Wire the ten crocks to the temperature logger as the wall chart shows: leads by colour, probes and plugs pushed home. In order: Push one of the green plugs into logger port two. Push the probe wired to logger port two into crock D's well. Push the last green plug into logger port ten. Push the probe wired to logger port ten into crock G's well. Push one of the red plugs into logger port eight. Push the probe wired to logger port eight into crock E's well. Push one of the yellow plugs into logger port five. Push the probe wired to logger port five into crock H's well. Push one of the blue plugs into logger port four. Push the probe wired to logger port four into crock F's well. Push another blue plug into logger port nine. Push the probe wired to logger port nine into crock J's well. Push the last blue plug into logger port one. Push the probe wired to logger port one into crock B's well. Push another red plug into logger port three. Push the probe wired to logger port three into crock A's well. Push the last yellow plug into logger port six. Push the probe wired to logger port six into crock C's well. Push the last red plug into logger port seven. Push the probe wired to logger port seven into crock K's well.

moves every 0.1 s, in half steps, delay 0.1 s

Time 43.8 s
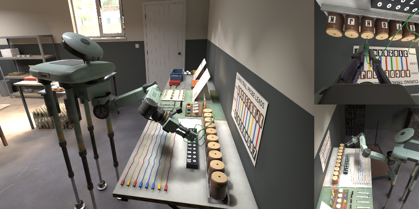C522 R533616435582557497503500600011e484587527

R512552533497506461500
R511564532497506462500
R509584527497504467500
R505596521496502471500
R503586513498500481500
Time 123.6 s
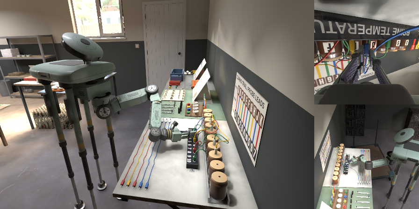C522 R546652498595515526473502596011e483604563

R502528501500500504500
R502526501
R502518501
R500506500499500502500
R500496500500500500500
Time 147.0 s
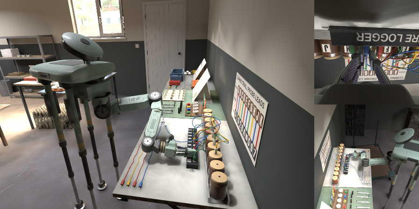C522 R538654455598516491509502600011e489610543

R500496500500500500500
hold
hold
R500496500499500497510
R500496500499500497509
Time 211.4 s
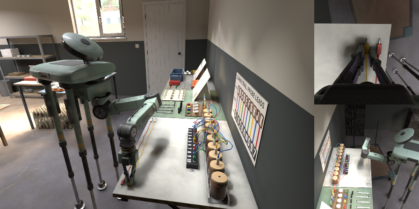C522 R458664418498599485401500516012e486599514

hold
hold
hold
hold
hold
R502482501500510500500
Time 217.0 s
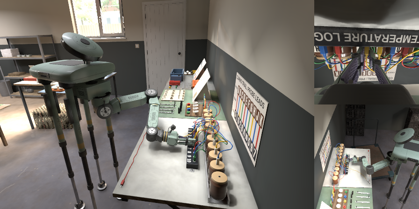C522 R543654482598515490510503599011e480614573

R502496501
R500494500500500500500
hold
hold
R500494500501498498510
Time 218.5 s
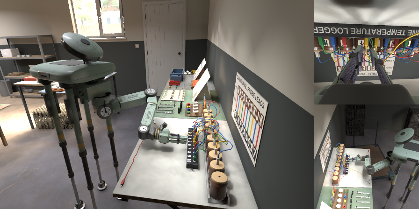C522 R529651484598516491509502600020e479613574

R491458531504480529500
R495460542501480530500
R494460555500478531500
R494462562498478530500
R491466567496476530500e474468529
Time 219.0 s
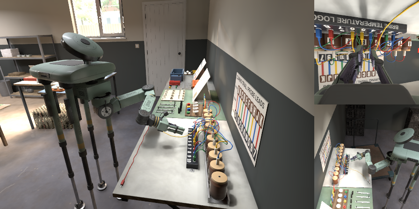C522 R526640495590542508491500600020e475607579

R489470575495474529500e464448536
R486476580495474527500e453436539
R482480585494474526500e448446541
R477486585492474525500e452474543
R475490590492472525500e452490545
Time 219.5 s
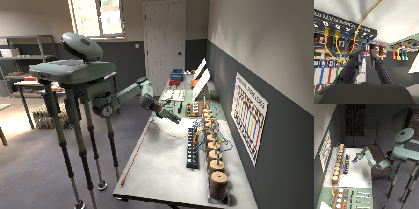C522 R522633516573564524468501595020e464595589

R471496593491470522500e442476545
R467500593490470520500e437480545
R461504590490470520500e442498545
R458510588490468520500e444504541
R455516589489466517500e429484538
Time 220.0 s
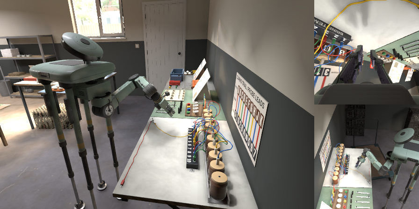C522 R512633541550580534444501583020e449591602

R454518582489466512500e429486534
R452520579489466512500e436504533
R450524573490466511500e443514529
R451526567491464509500e436488521
R451528558492464507500e439480514
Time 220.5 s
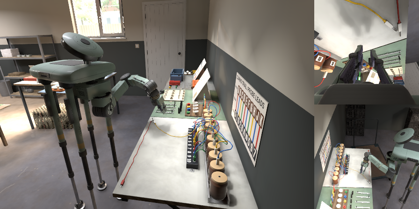C522 R499638562530588537421501561020e430591612

R452528550493462505500e451494513
R456530538494464504500e465506512
R460528527496464504500e479506507
R464526518496464503500e490502502
R475522510499470502500
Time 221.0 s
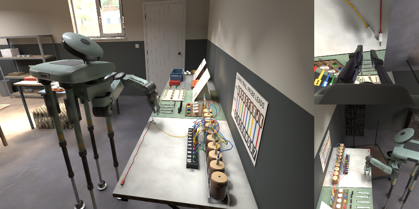C522 R487646573513591539405500531020e418590615

R485514504500478500500
R494506499
hold
R500500500
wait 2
R500500500500498500500
R501500498500494500500
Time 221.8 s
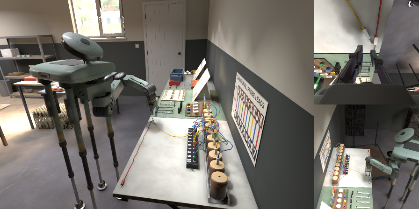C522 R484648573508591540402500518020e418590615

R501502494500488500500
R501506489500480500500
R503510486500474500500
R501512485499470502500
R501512485500470500500e532492485
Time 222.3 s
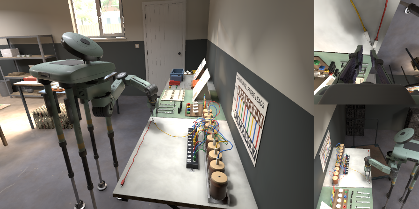C522 R484650571502591541400500503020e423590613

R502514483500468500500e532492485
R504518484500468500500e533500488
R503526486500472500500e529506492
R503534490500478500500
R501536494500484500500
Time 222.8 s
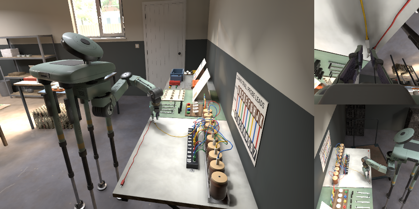C522 R485655567490591540403500475020e432589610

R500536496
R501530498
R500518500
R500510500
hold
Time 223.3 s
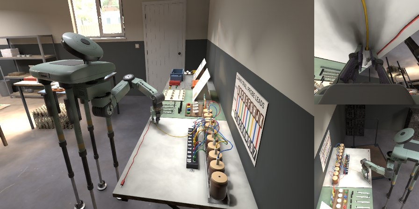C522 R485663566487591539405500468020e435593610

hold
R500502500498500499480
hold
hold
hold
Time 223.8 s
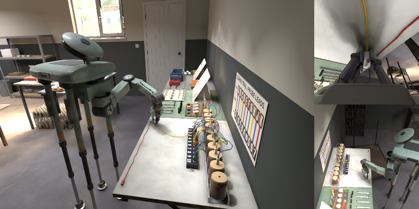C522 R485663566488592538405501468012e435594611

hold
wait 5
R500502500
hold
hold
R508480493492500498500
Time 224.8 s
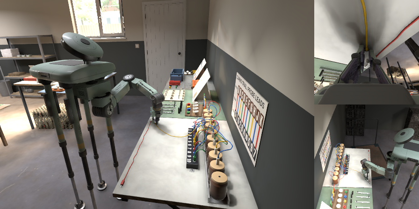C522 R485663566487591538405500468011e435594610

R518454487480498495500e479492507
R533430483471496490500e473492509
R547416479466494487500e480500508
R558416478465492489500e496506504
R567416478464492486500e507506499
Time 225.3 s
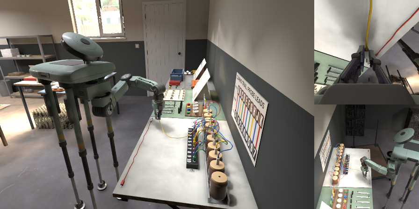C522 R492650563493598520406500465011e430593612

R576418478464492486500e519506494
R580422480467490486500e525504490
R584426480468490484500e533506488
R586430481468490484500e537506485
R591434479468488484500e541506480
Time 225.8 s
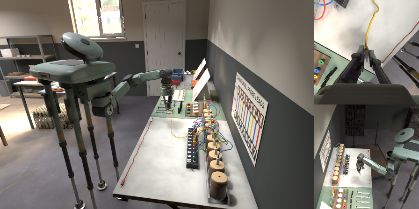C522 R512628557505599488409500458011e436594610

R591440479471486483500e542506479
R594442478471484481500e543504477
R596444479471484481500e541506476
R598448478471484481500e539510475
R600450474471482478500e539510475
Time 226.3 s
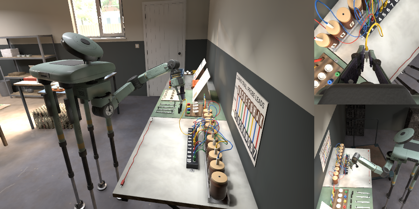C522 R537611552523590463415499447011e447595604

R597458473471480477500e532516480
R590464473473478478500e529518483
R584472471476478477500e525522486
R579482468476478477500e517526493
R570494464477476475500e511534501
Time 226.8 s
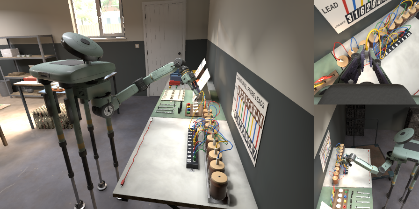C522 R562599545546572448426500433011e457599598

R556510463479476476500e499540511
R543534459479476474500e487548522
R530556459481476475500
R509580464485480481500
R496598471489486486500e473560527
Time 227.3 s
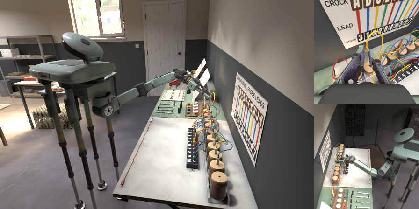C522 R576604535571549450442500418011e457609601

R493588483e479548519
R494566490499498497500e490534511
R497534496
hold
hold
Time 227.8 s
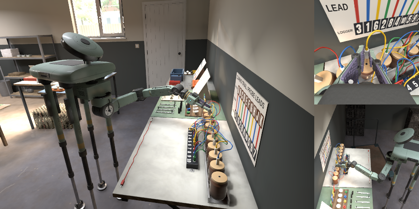C522 R576623531578541453448500415011e452620605

R498500499
hold
R500502500
R500510500499500497500
R498518499
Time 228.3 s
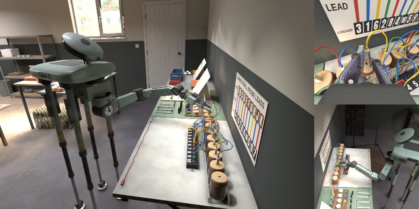C522 R576624531578541453448500415011e452620605

R498522499499500497500
R500524500
R500530500
R501534498501500503500e497510501
R503534499
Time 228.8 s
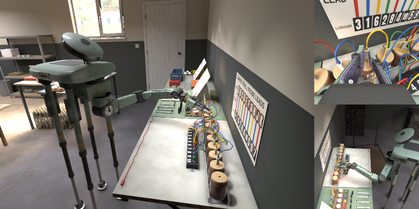C522 R575629531579539453448501415011e451625605

R504532497502500505500
R504532497
R502534496
R502524496
hold
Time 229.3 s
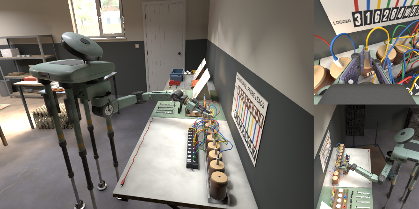C522 R575634531578540453448501414011e451627605

R501508498501500503500
R501500498500500500500
hold
R501498498
hold
hold
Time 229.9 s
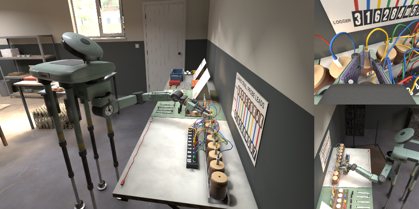C522 R575634531579540453448501414011e451627605

R500498500498500499510
R500498500498500499509
R500500500
hold
R491496504
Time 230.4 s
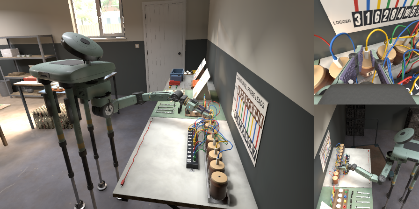C522 R575634531579539453448500414020e451628605

R475488514e478490516
R457478528e462488526
R444468537e451488531
R438468529504508504500e449482530
R434478511509518513500e462474521
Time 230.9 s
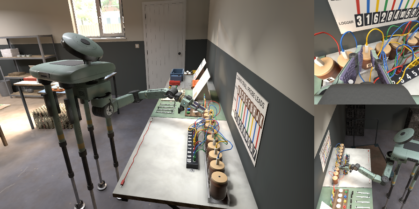C522 R563628537578541452447501415020e440624612

R429482485511526519500e481470511
R421486456512530520500
R417488434515530519500e506464496
R418492423516526517500e513454491
R419496417515524514500e517456488
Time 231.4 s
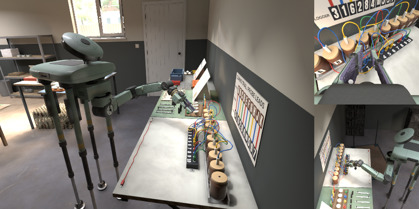C522 R545624527559557442430500429020e438618613

R421498413514524512500e524462483
R423500412514524512500e528460480
R423504412514522512500e532460476
R426504416512520511500e533464474
R426504416513518509500e536460469
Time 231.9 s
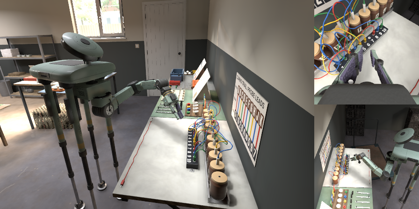C522 R524624504540570441417500444020e444606609

R424506415513518509500e538458465
R425508418512518508500e538460461
R425510418513518506500e541460454
R425512418513518506500e545460446
R425512418513518506500e546458440
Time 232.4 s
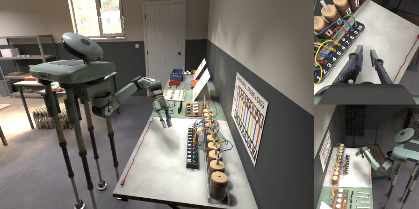C522 R504626481525580445409501459020e454595599

R423514417515520505500e550464431
R425516418515520505500e563488420
R426518420513518505500e564502418
R424518419513518505500e567512406
R423522421516518504500
